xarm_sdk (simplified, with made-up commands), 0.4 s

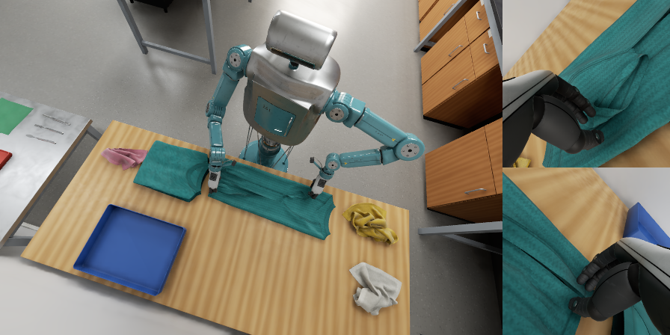R 520 -99 821, 0 0 -100, 97 24 0, 21, tips 15 29 124, 21 65 126, 4 65 125. L 275 358 863, -7 -2 -100, -97 -24 7, 22, tips 15 -28 125, 21 -65 126, 4 -65 125. Base. Camera 720 150 1887, -35 -12 -93, -51 86 7
right.set_servo_cartesian([519.8, -98.8, 821.1, 179.9, -0.2, 103.7])
right.set_gripper_position(187)
right.move_thumb(15.0, 28.7, 124.4)
right.move_index(21.1, 64.7, 125.5)
right.move_middle(4.2, 64.9, 125.3)
left.set_servo_cartesian([274.9, 358.5, 863.2, 176.0, 0.0, -76.0])
left.set_gripper_position(191)
left.move_thumb(15.2, -28.3, 124.5)
left.move_index(21.0, -64.7, 125.6)
left.move_middle(4.0, -64.9, 125.5)
base.move(0.0, 0.0, 0.0)

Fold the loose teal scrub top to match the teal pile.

right.set_servo_cartesian([538.9, -93.4, 821.0, 179.9, -0.2, 103.6])
right.set_gripper_position(185)
right.move_thumb(14.9, 28.9, 124.4)
right.move_index(21.2, 64.8, 125.5)
right.move_middle(4.2, 65.4, 125.5)
left.set_servo_cartesian([300.2, 365.2, 875.0, 176.1, 0.0, -76.0])
left.set_gripper_position(190)
left.move_thumb(15.4, -28.3, 124.6)
left.move_index(21.0, -64.1, 125.1)
left.move_middle(4.0, -65.5, 124.9)
base.move(0.2, 0.0, 0.0)
